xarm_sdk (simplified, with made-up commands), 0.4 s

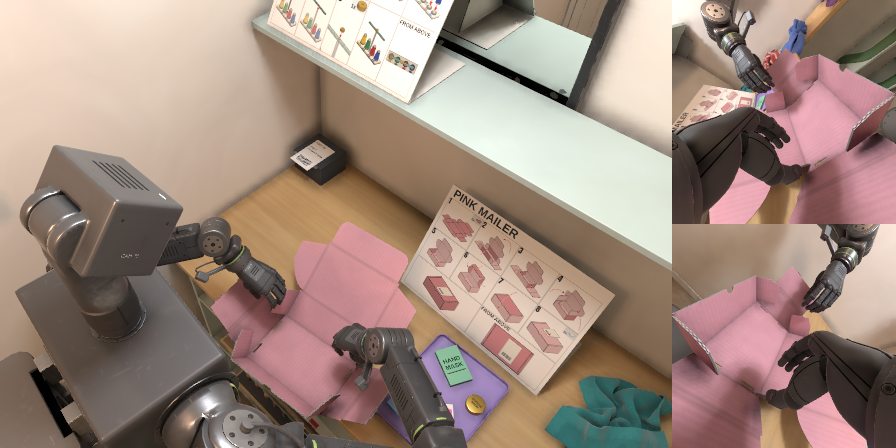R 404 -64 963, 9 0 -100, -14 99 -1, 34, tips 13 16 105, 17 62 105, 3 63 105, -11 64 102, -23 64 92. L 350 170 968, 12 -3 -99, -33 94 -7, 33, tips 13 -17 104, 17 -62 106, 3 -62 105, -11 -64 102, -23 -65 92. Base. Camera 31 -453 2052, 42 49 -77, 76 -65 0
right.set_servo_cartesian([404.0, -64.3, 963.5, -179.5, 5.3, -172.0])
right.set_gripper_position(362)
right.move_thumb(12.6, 15.6, 104.6)
right.move_index(17.5, 61.8, 105.4)
right.move_middle(3.5, 63.3, 105.4)
right.move_ring(-10.8, 64.5, 102.2)
right.move_little(-23.1, 64.1, 92.0)
left.set_servo_cartesian([350.0, 169.7, 968.1, -176.2, 5.7, -160.6])
left.set_gripper_position(347)
left.move_thumb(12.9, -16.6, 104.3)
left.move_index(17.4, -61.9, 105.6)
left.move_middle(3.3, -62.2, 105.4)
left.move_ring(-10.7, -63.8, 102.2)
left.move_little(-23.1, -65.2, 91.9)
base.move(0.0, 0.0, 0.0)

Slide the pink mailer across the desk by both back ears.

right.set_servo_cartesian([423.9, -71.4, 946.5, -179.4, 8.1, -168.1])
right.set_gripper_position(214)
right.move_thumb(12.7, 20.4, 104.5)
right.move_index(17.5, 58.6, 105.2)
right.move_middle(3.5, 60.5, 105.4)
right.move_ring(-10.8, 62.0, 102.1)
right.move_little(-23.1, 62.9, 92.1)
left.set_servo_cartesian([372.7, 167.3, 949.9, -180.1, 8.8, -168.1])
left.set_gripper_position(216)
left.move_thumb(13.1, -29.5, 102.0)
left.move_index(17.4, -54.0, 104.3)
left.move_middle(3.3, -57.1, 104.2)
left.move_ring(-10.7, -61.0, 102.2)
left.move_little(-23.0, -63.0, 91.9)
base.move(0.1, 0.0, 0.0)
